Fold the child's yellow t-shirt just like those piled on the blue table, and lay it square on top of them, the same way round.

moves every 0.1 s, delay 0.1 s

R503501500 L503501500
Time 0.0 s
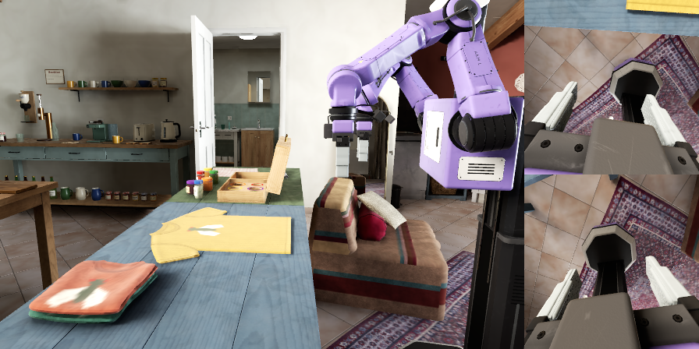C510 R592547554500600499521501598094e644458619 L554543464502600498521502598094e630447486

Le480499486
Le481497480
hold
R501501503
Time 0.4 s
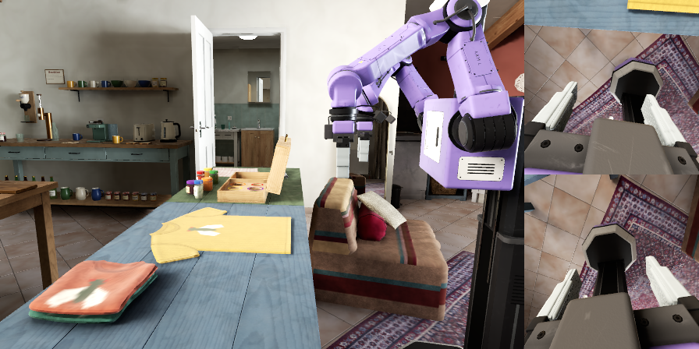C510 R592547554501600499521501598094e643458619 L554543464502600498521501598094e629447485

hold
hold
hold
B501500500
B508500500
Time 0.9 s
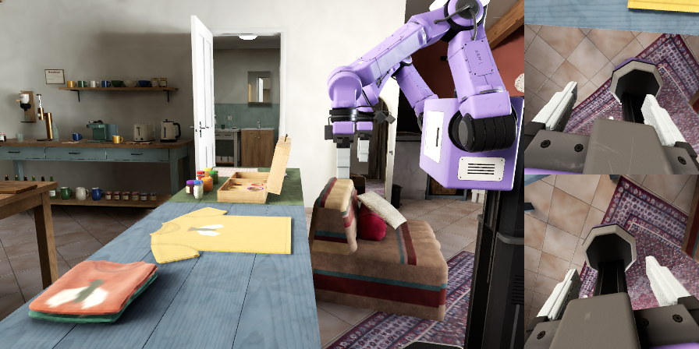C510 R592547554501600499521501598094e643458619 L554543464503600498521501598094e629447484

B522500500
B537500500
B549500500
B558500499
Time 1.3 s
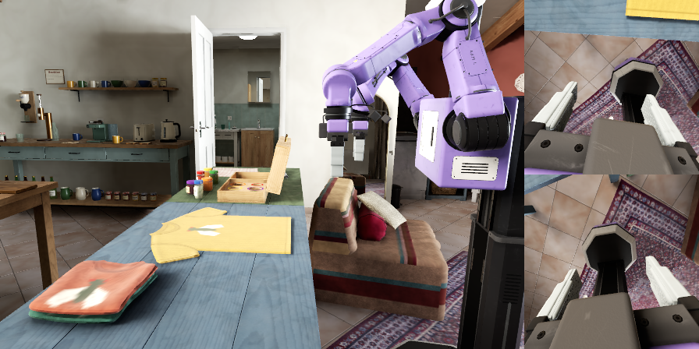C510 R586546555500600499521501598094e635458620 L548542465501600498521501598094e622447485

B564500499
B565500499
B562500500
L504499503 B555500500
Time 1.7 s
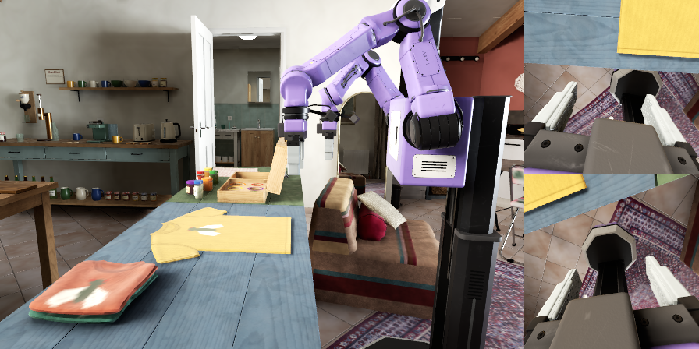C510 R560547561501600499521501598094e610458625 L522543471502600499521501598094e596447490

B544500500
L508495506499500501500 B531500499
B516500500
hold
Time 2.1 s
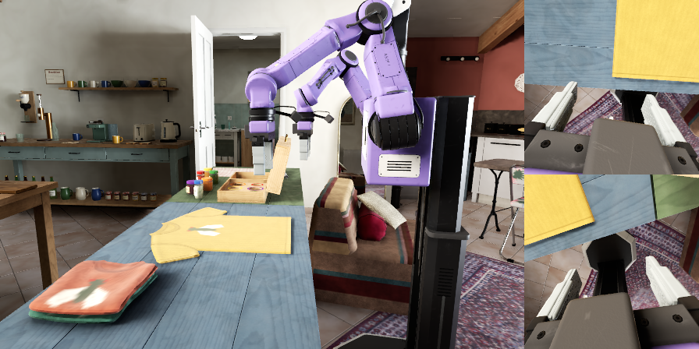C510 R541547566501600499521501598094e593458630 L503544476503600498521501598094e579447495

hold
hold
hold
hold
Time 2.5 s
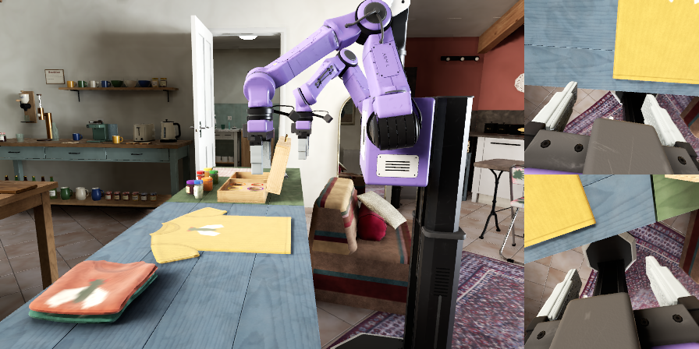C510 R541547565500600499521501598094e592458630 L503543474502600498521501598094e578447495

hold
hold
hold
hold
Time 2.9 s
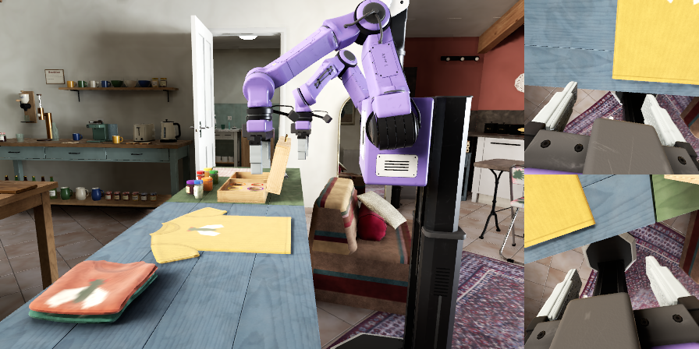C510 R540547565501600499521501598094e592458630 L503543475502600498521502598094e578447495

hold
hold
hold
hold
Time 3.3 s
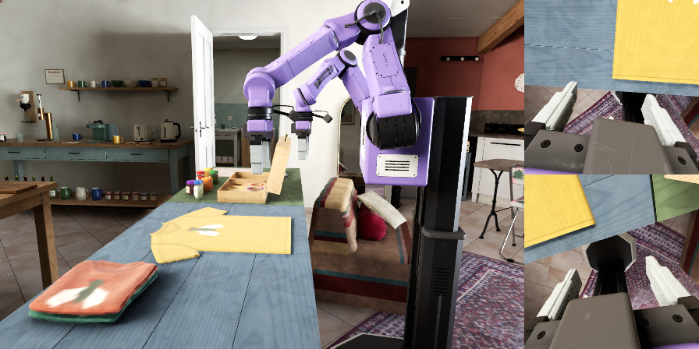C510 R541547565501600499521501598094e592458630 L503543475502600498521502598094e578447495

R503501500 L496503492500500503500
L488505485500500505500
L480508477501500508500
L474511472501500509500
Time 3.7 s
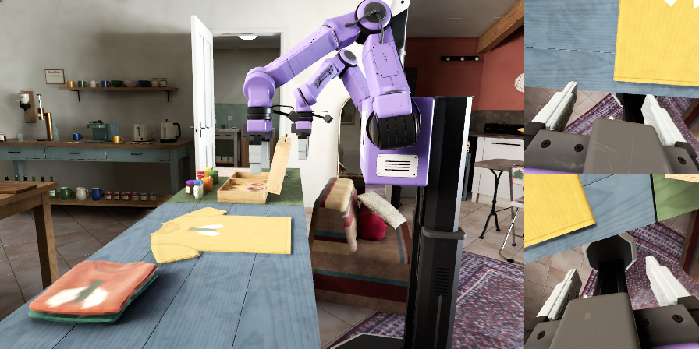C510 R541547565501600499521501598094e592458630 L501543473500600498521502598094e578446494

L469512468501500512500
L465513464501500513500
L462513461501500515500
L459514458501501516500
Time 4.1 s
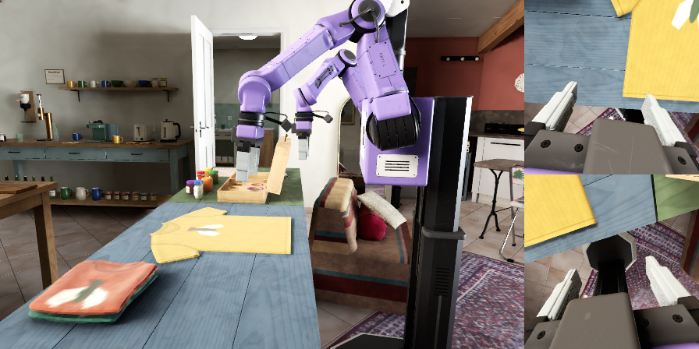C510 R541547564501600499521501598094e592458630 L492547464489599499520503598094e571446488

R501501503500500500500 L457514455501501517500
L456515453501500517500e456516443
L456515453501500517500e458519440
L456514454501500517500e461523438
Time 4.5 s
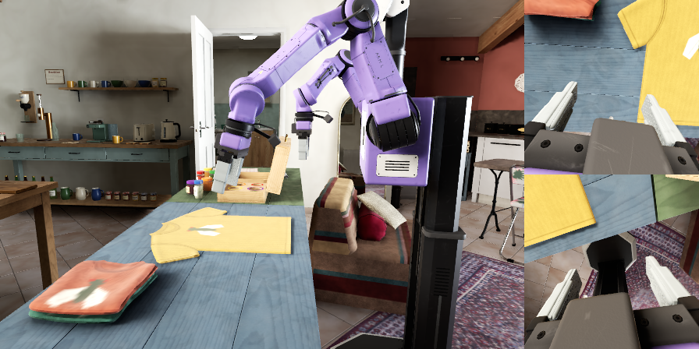C510 R541547565501600499521501598094e592458630 L479550450473596501521504598094e563447476

L458514455501500517500e465527435
L460513457501500516500e469530435
L464512460501500515500e472533438
L467511464501500514500e475534442
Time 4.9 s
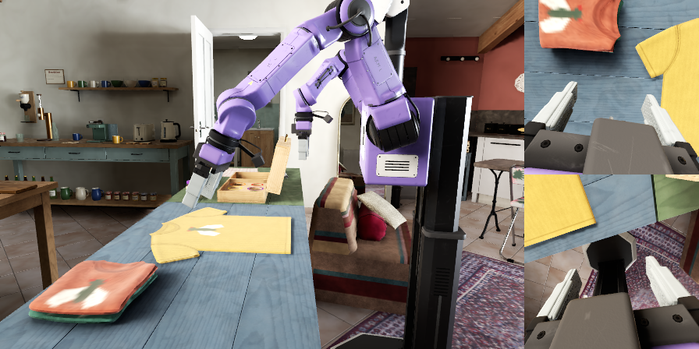C510 R541547565501600499521501598094e592458630 L465554436457590503520506598094e556451460

L472510469501500512500
L476508474501500510500
L484505482500500507500
hold
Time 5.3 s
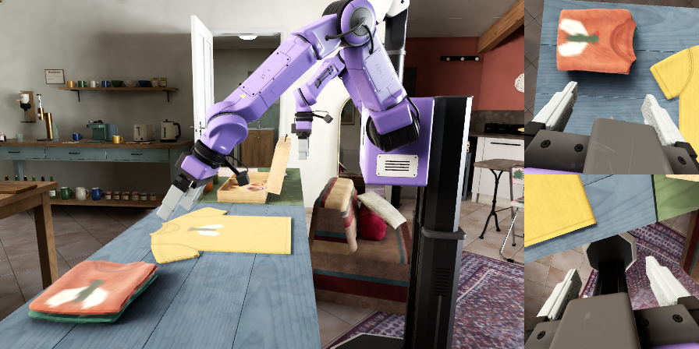C510 R541547565501600499521501598094e592458630 L455557425446584504519507598094e553457446

L498501498
hold
L502500503500500501500
hold
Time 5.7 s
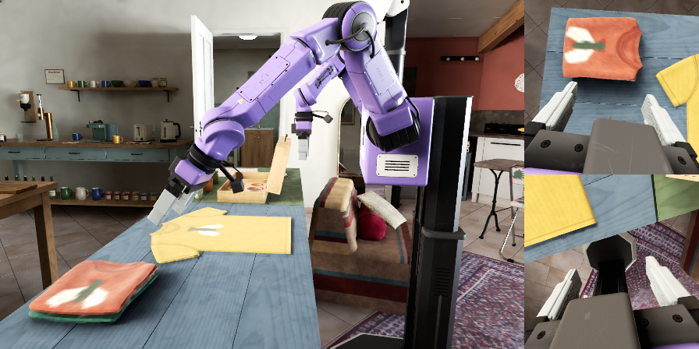C510 R541547565501600499521501598094e592458630 L453558422443582504519508598094e552460443

hold
hold
hold
hold
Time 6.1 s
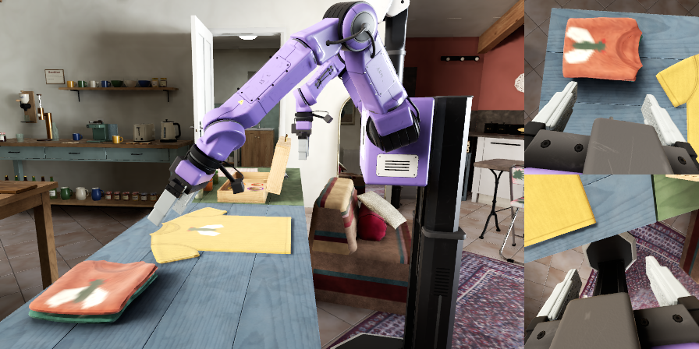C510 R541547565501600499521501598094e592458630 L453558422443582504519508598094e553460442

L502499504
L503499505
hold
hold
hold
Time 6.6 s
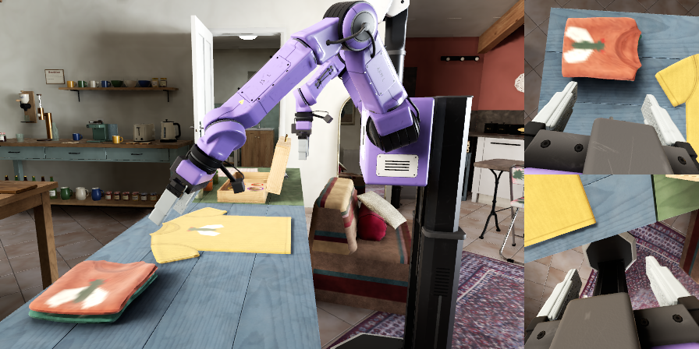C510 R541547565501600499521501598094e592458630 L453558423443582504519508598094e553459443

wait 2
R502500501 B500500499
L501500504 B501500497
R502500500500499500500 L499499507500501500500 B502500494
R502501500 L497500510 B502500491
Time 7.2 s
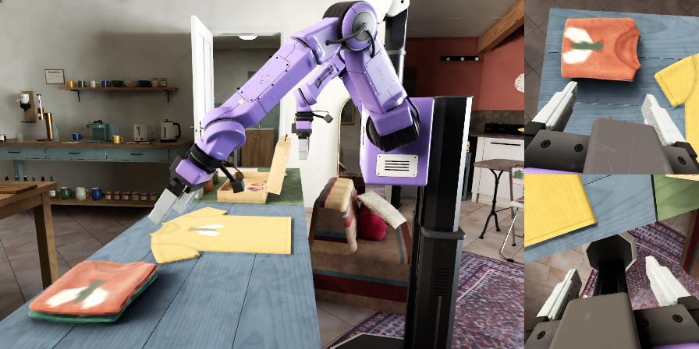C510 R541547565501600499521501598094e592457630 L453558424443582504519508598094e553459443

R502501500 L496500511500502500500 B502500489
R503501498500499500500 L497500512 B503500487
R504501496500498500500 L498499511500502500500 B504500485
R503501493500497500500 L497499511 B505500483
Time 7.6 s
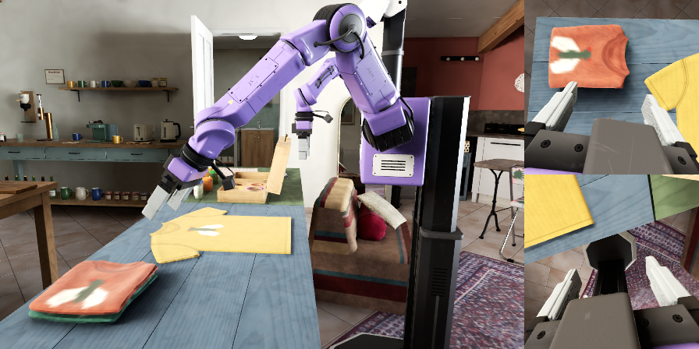C510 R542547566501600499523501597094e594457630 L447558432443582507524508597094e548460446

R503501492500496500500 L497500511500502500500 B505500481
R502501490500496501500 L497500510 B505500480
R503501489500496501500 L498500510 B505500478
R503500487500496501500 L500499508 B506500477
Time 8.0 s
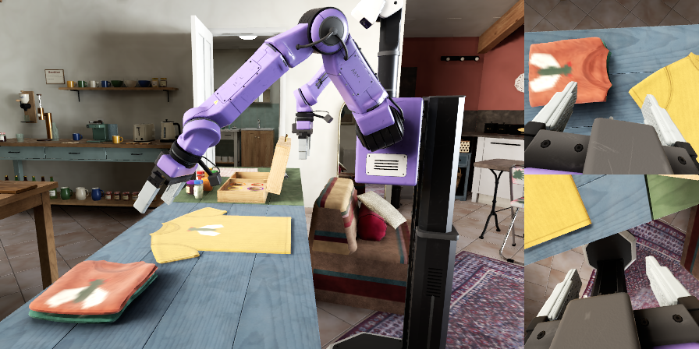C510 R542547568501600499524501597094e595457630 L438558445444582511530508595094e541460452

R503500486500495500500 L500499508500501500500 B507500476
R502501485500494500500 L500500508 B507500476
R501501484500494500500 L499500507 B506500475
R501501483500494500500e472501478 L500500506500501500500 B506500475
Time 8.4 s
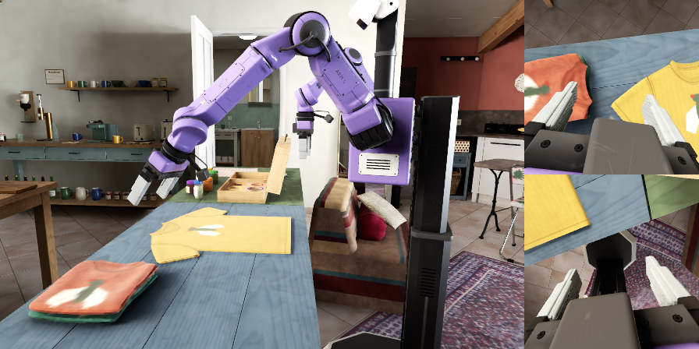C510 R543547569500600499526501597094e597456629 L430558460445582515537508592094e533460459

R501500483499494500500 B506500475
R500501483499494500500 L500500504 B507500475
R498501484499494500500 B507500475
R498502484500494500500 B507500476
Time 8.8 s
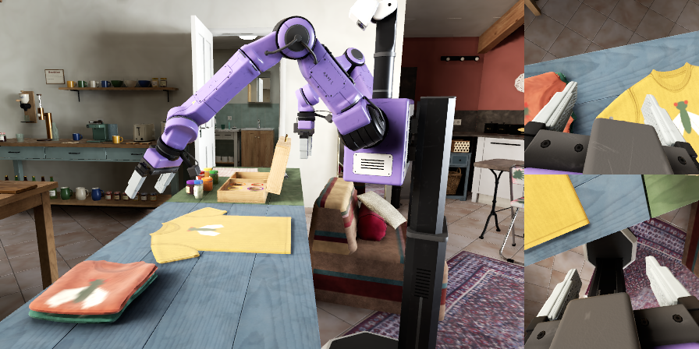C510 R543547569500600499526501596094e598456629 L424558475446582519545508589094e524461467

R498501483500493500500 L500501501 B506500477
R499501483500493500500 L501501499 B505500478
R499501484500494500500 L502501498 B505500479
R499501485500494500500 L502500497500499500500 B505500481
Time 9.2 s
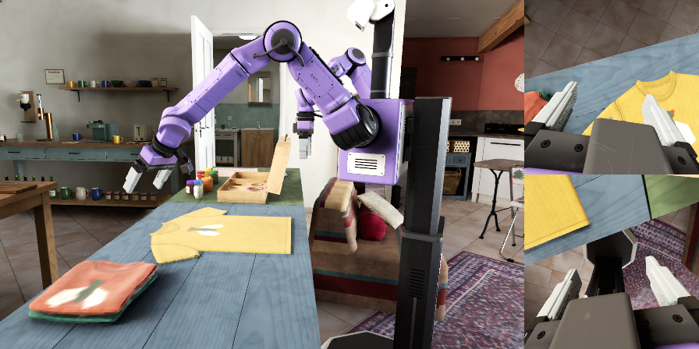C510 R543547568500600499526501597094e598456628 L418558488448582523550508586094e517461475

R500501486500495500500 L502500497 B505500482
R500501487500495500500 L503500496 B504500484
R500501488500495500500 L503499495500499501500 B504500486
R499501489 L503499493 B503500489
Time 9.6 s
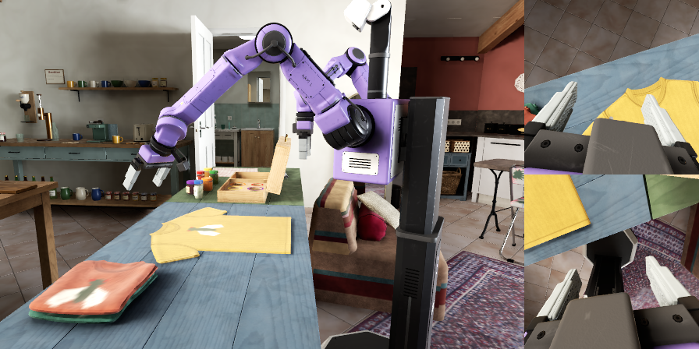C510 R542547568501600499525501597094e598456627 L415558497449582525554508584094e513461481

R499501491500496500500e479502483 L503499492500499500500 B502500491
R499501493499497500500 L502500492500498500500 B501500494
R499501494500497501500 L503500491 B501500496
R499501496 L503500491500498500500
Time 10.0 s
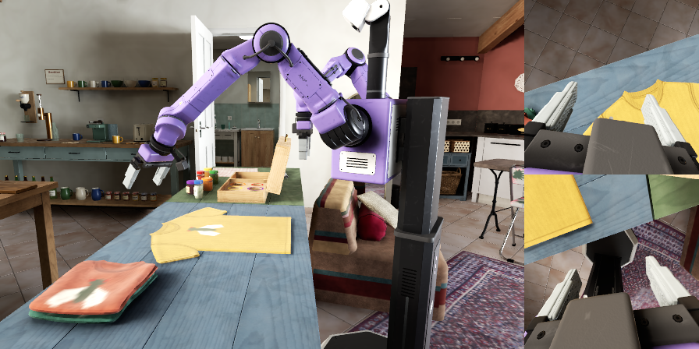C510 R542547566501600499523501597094e598456626 L414558499449582525554508584094e512461482

R499501497500498500500 L503500491
L503500493
R500501499 L502500495500499500500
hold
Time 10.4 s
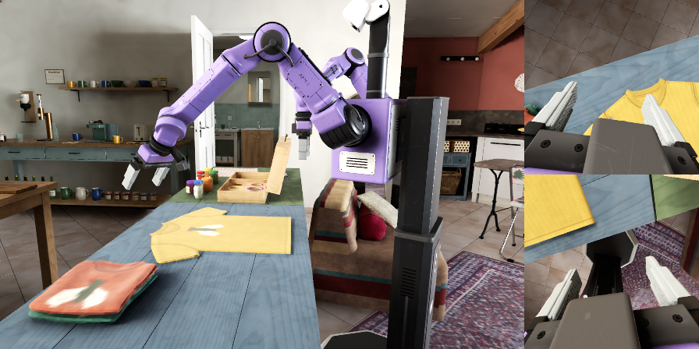C510 R541547565501600499521501598094e596457625 L414558497448582525553508584094e512460481

L502500500
hold
hold
hold
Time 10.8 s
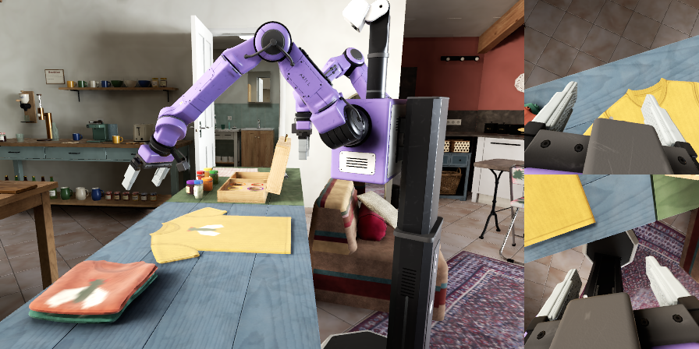C510 R541547565501600499521501598094e596457625 L414558496448582524553508585094e512460481

hold
R501502500500500500460 L502501502500500500460
R498504497500499500460 L504501508499498498460
R495507492500499500460 L505502516499497497473
R491510488500498500500 L507502524499495495500
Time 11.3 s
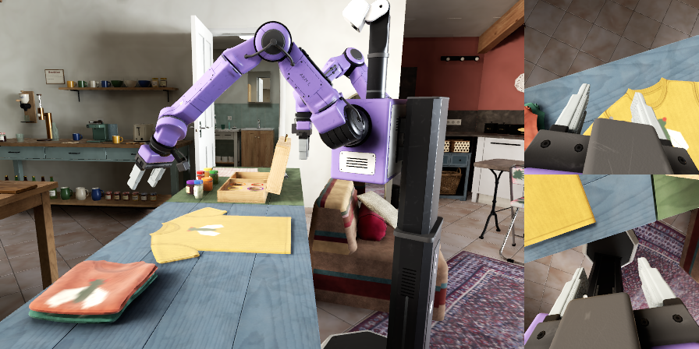C510 R541547564501600499521501598058e596457625 L415558496448582524552508585054e512460481

R488513486 L507503530499495493500
R486516484500498501500 L509505534498494492500
R485518483500498501500 L509507537498493491500
R484521482500497501500 L510510539498492490500
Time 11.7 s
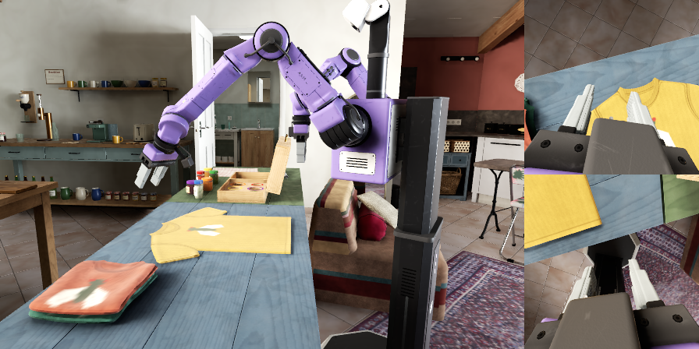C510 R538550560501600499519500598048e590458620 L416559503452586520548506587049e512459492

R484523481500497501500e464517468 L511513541498491490500
R484526481500497500500 L511515541498491489500
R484527480500497500500 L511518541498491488500
R485529481500497501500 L511520540497490488500
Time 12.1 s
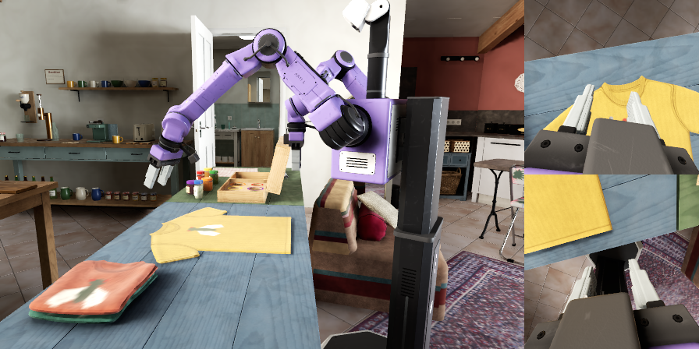C510 R533557554501600500516500599048e583461614 L419562515460591514541503591049e512462507

R486531481499497501500 L511523539497490488500
R488533482499496501500 L511525538497490488500
R490534484500496501500 L510527536498490487500
R491535485500496501500e473528470 L509528533498490487500
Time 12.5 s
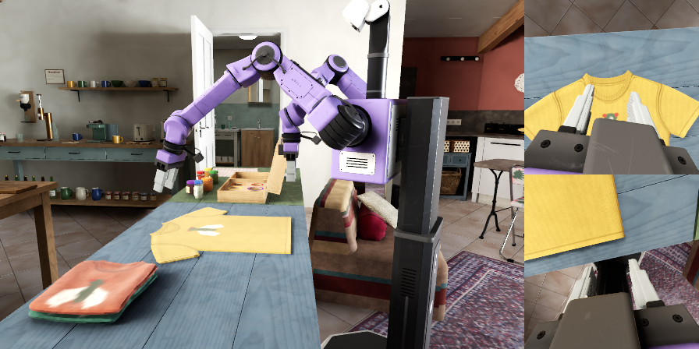C510 R528566547501600500513500599048e575466608 L422569526471595508531501595049e511469520

R493535487500497501500e473532475 L509528531498490488500
R494534488500497501500e473536482 L508528528497490488500
R496533489500497501500e474538485 L508528526497491489500
R498533491e476539488 L507527523498491490500
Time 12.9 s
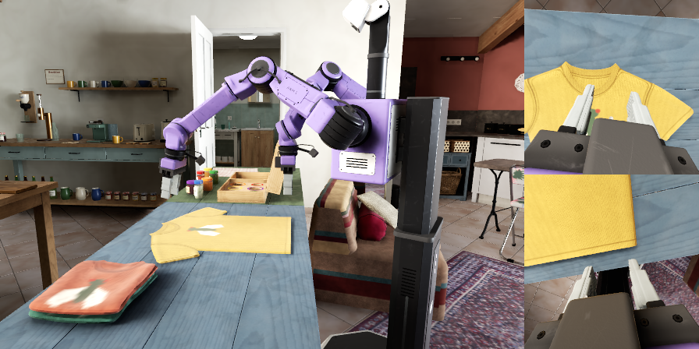C510 R525576542501600500509500600048e568473603 L424577536483598503521500598049e508478528

R499532492e478539489 L506527520499492491500
R500531494e480539491 L505528516499493492500
R500530495e482539492 L504529514500495493500
R501528497e484538493 L504528512500496494500
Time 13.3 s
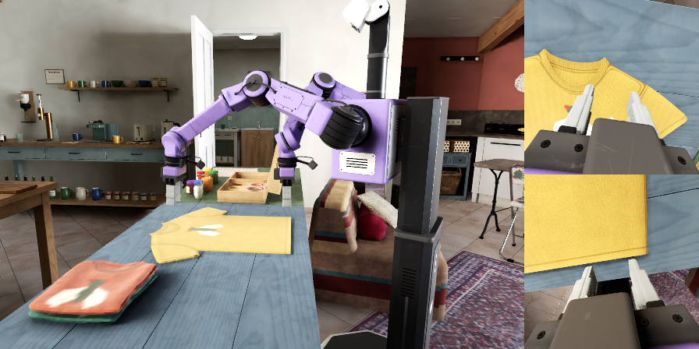C510 R524586539500600500507500600048e563483603 L426585542493600500512500599049e504488531

R501525498e486536493 L503526510500497495500
R501517499e490527492 L502519507
L502511504
L502505502500499499500
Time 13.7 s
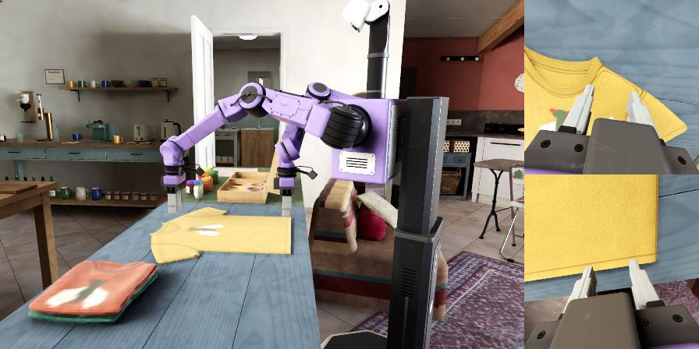C510 R524593538500600500507500600048e559492605 L427593545499600500508500600049e501496531

hold
hold
hold
hold
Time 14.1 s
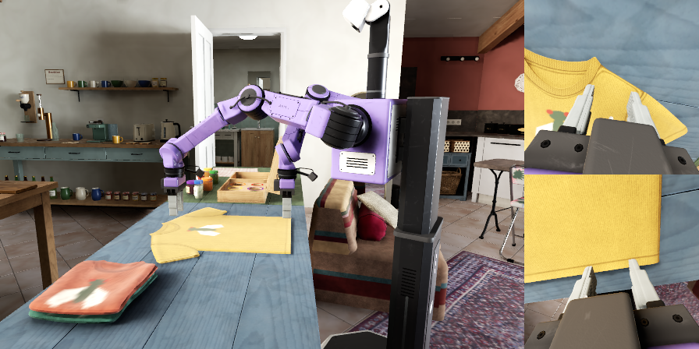C510 R524594538500600500507500600048e559493605 L427594545500600500507500600049e500497531

hold
R502502503 L501500501
R502502504 L500501501
hold
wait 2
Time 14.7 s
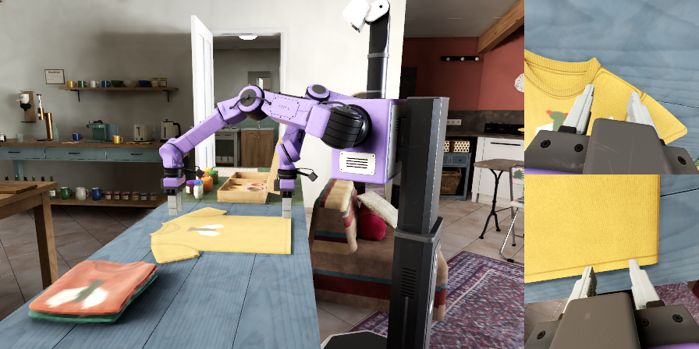C510 R525594538500600500507500600048e559493605 L426594545500600500507500600049e500498531

hold
R501504502e495512489 L502503501
R501508501e494516490 L502506501
R501512501e493521491 L502511502
R500514502e493523491 L502513502
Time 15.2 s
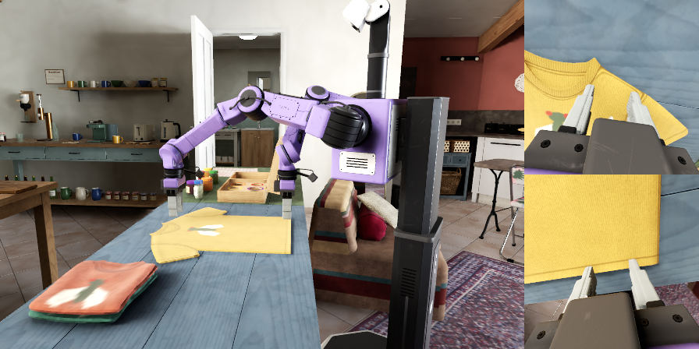C510 R525595538500600500507500600048e559494606 L426595545500600500507500600049e500498531

R500516502e493525491 L502515502
R500516502e494524492 L502515502
R500514501e494524490 L503514503
R501513501e495522491 L503512502
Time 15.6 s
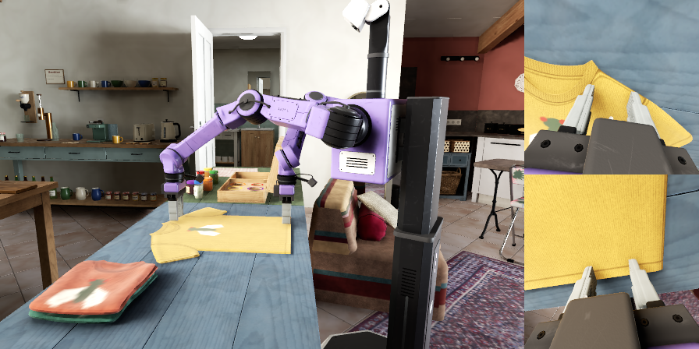C510 R524600538500600500507500600048e558500607 L427599545500600500507500600049e499501531

L502508502
hold
hold
hold
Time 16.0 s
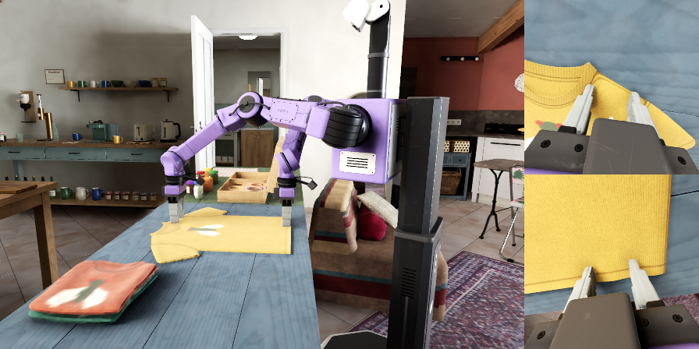C510 R524601538500600500507500600048e557504608 L427601546500600500507500600049e499503531

R501504502500500500495 L502503501500500500495
hold
R501504502500500500495 L502503501500500500495
hold
